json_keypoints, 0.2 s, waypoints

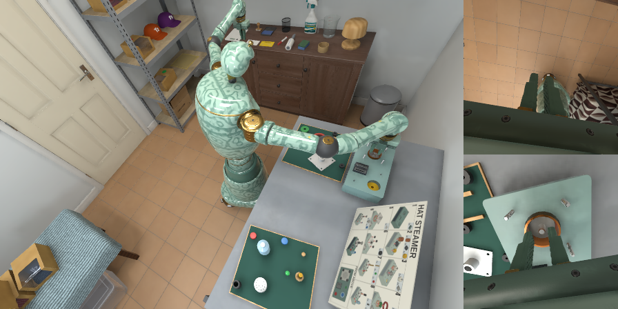R 575 -484 104, 0 1 -100, 64 -77 -1, 23. L 364 659 233, -1 0 -100, 62 -78 -1, 11. Base. Camera -110 -863 1072, 4 58 -81, 92 -34 -19
{"right": {"points": [574.6, -485.5, 224.0, 561.3, -467.6, 104.2, 588.9, -500.7, 103.9]}, "left": {"points": [365.3, 658.7, 353.3, 373.7, 647.2, 233.1, 354.6, 671.3, 233.4]}, "base": [0.0, 0.0, 0.000]}

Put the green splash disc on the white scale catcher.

{"right": {"points": [562.8, -462.7, 237.4, 545.7, -440.2, 117.5, 580.9, -482.4, 117.2]}, "left": {"points": [365.2, 658.9, 353.2, 373.6, 647.3, 233.1, 354.5, 671.4, 233.3]}}
